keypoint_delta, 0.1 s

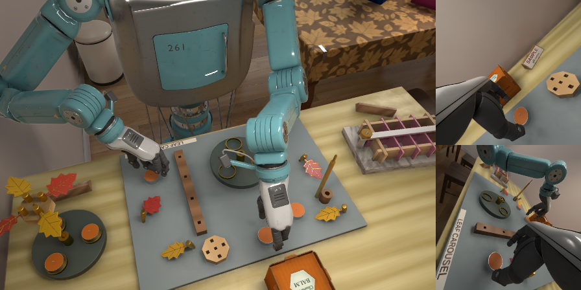R -170 652 443, 0 100 0, 95 0 -32, 39, tips 15 10 125, 15 84 125, 6 44 75. L 107 653 284, 0 100 0, -30 0 95, 39, tips 15 -10 125, 15 -84 125, 6 -43 75. Base. Camera 715, 0 78 62, 100 1 0

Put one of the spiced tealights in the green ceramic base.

R500504500t500500500i500500500m500499499 L500503500500501501500501500t500500500i500500500m500501499 B500500500
